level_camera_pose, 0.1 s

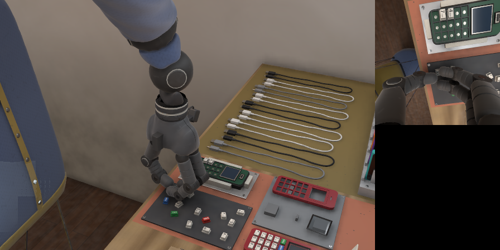R -25 563 678, 0 100 0, 79 0 -61, 0, tips 0 -12 159, 15 12 161, -15 9 159. Camera 573, 0 52 86, 100 -1 0
R494641420500600500579500439000t500500500i500500500m500500500

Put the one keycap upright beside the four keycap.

R494638420t500503500i500496498m500498500
